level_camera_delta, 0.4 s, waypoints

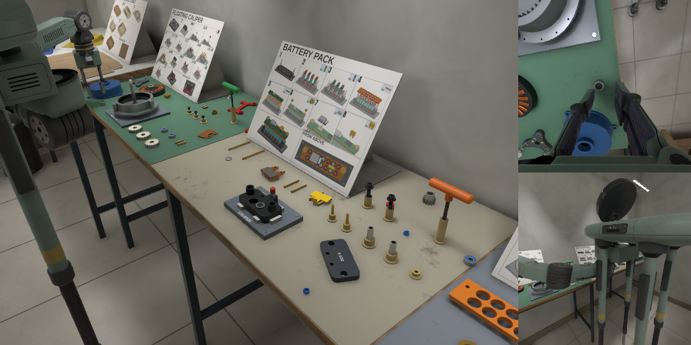R -627 511 1480, 0 100 0, -90 0 -43, 34. Base. Camera 572, -3 52 86, 100 5 0

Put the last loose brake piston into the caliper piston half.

R513531501 B500500500
